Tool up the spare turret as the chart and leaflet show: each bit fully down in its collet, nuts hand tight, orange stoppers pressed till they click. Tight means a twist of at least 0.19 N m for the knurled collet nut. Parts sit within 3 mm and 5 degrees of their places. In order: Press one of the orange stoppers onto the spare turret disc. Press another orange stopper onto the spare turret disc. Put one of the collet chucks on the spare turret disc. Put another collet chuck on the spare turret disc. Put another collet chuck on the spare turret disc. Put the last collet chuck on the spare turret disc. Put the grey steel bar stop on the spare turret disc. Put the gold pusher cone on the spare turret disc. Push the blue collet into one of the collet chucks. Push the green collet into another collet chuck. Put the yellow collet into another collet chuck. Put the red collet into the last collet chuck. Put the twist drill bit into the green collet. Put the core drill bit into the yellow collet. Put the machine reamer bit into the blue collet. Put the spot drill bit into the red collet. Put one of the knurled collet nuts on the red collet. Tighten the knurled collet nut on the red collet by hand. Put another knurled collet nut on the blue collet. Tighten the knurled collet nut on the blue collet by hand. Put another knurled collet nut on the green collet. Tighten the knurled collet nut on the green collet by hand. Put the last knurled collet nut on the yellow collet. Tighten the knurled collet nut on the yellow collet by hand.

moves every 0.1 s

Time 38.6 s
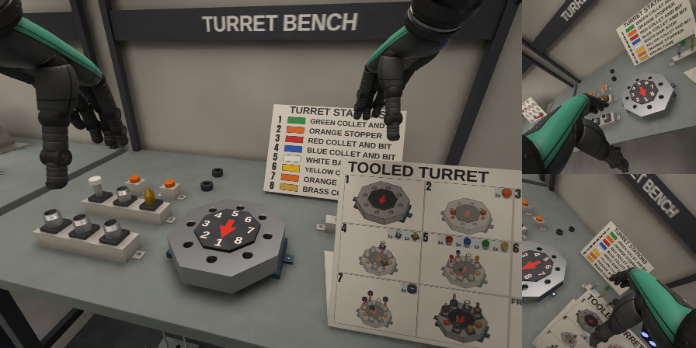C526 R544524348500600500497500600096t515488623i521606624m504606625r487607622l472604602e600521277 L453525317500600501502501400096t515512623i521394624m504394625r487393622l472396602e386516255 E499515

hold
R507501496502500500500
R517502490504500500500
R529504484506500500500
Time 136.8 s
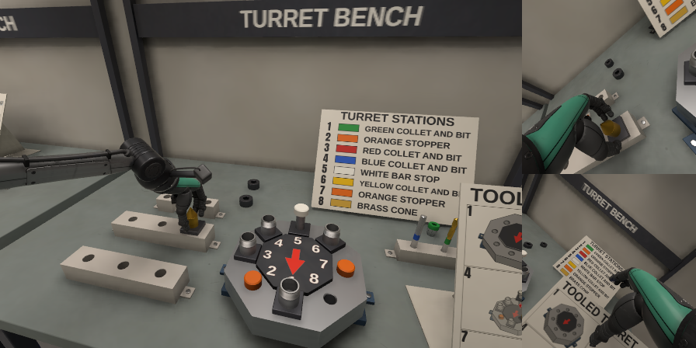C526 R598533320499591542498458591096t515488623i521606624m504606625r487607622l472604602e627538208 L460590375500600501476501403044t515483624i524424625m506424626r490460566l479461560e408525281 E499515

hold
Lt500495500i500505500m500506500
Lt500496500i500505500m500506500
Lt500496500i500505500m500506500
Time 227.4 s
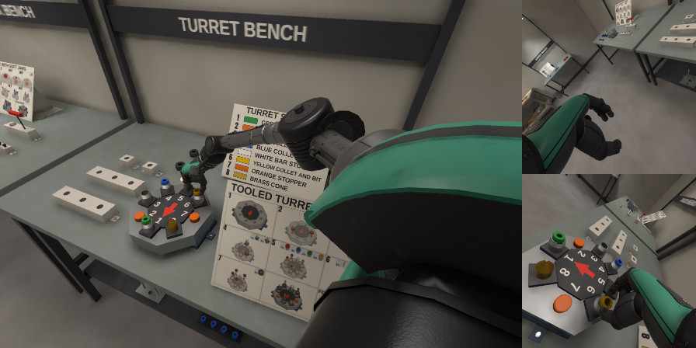C538 R447638405500600502409499540010t515529624i515563625m506545563r490543556l478541551e522552344 L348557222500600500578500438044t515483625i524424625m506424625r490459566l478461559e410534137 E449538

hold
Rt501512497i502489497
Rt500505499i501495499
Rt500499500i500501500
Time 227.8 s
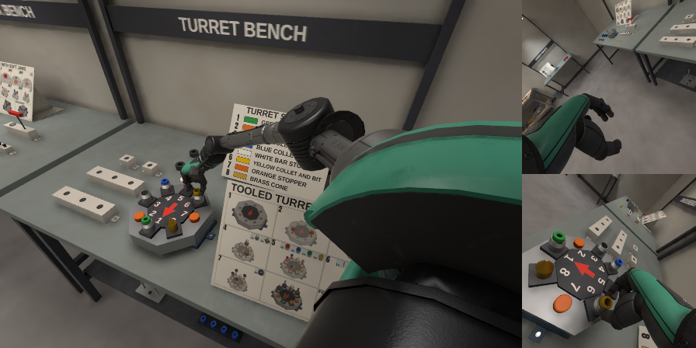C538 R447638405500600502409499540011t515529624i516564625m506545563r490543556l478541551e522552344 L348556222500600500578500438044t515483625i524424625m506424625r490459566l478461559e410534137 E449538

Rt500499500
Rt500498500i500502500
Rt500498500i500502500
Rt500496500i500504500
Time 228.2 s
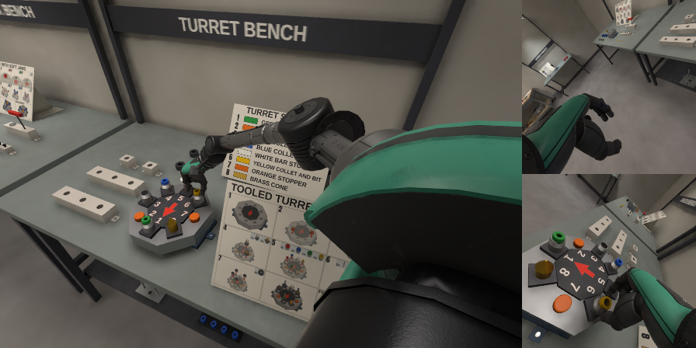C538 R447638406500600502409499540014t515527624i516565625m506545563r490543556l478541551e522552344 L348557222500600500578500438044t515483625i524424625m506424625r490459566l478461559e410534137 E449538

Rt500493500i499508500m500499505r500498504l500499502
R500500500m500499506r500499503l501498505
Rm500500506r500498507l500499504
Rm500500506r500500504
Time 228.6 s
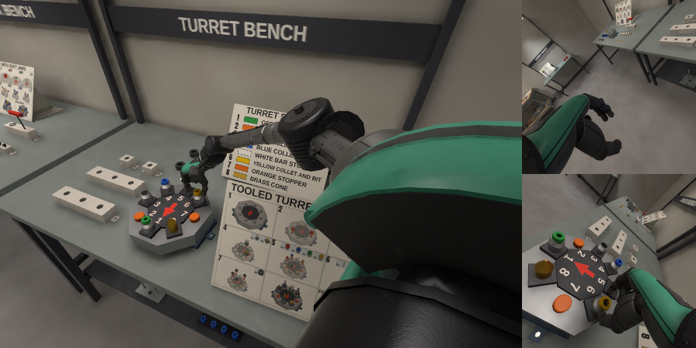C538 R447638406500600502409499540023t515520624i515573625m506544568r490542559l478540554e522552344 L348557222500600500578500438044t515483625i524424625m506424625r490459566l478461559e410534137 E449538

Rm500499505r500500504l500500502
Rm500500502r500500502
R502489501m500500502r500500502
R505474502500501500500r500500502l500500502
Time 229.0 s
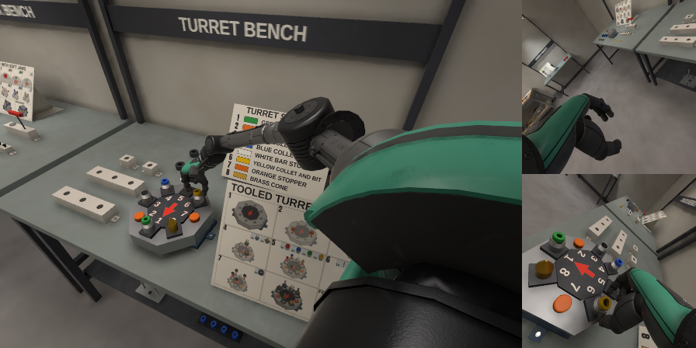C538 R447637405500600502408499540025t515519624i515574625m506544572r490541564l478540557e523551344 L348557222500600500578500438044t515483625i524424625m506424625r490459566l478461559e410534137 E449538

R518467508500503500500r500500502
R534472515500504500500r500499501e529479505
R545482520500508500500r500499501l501500501e530484503
R549491522499514500500e529487500
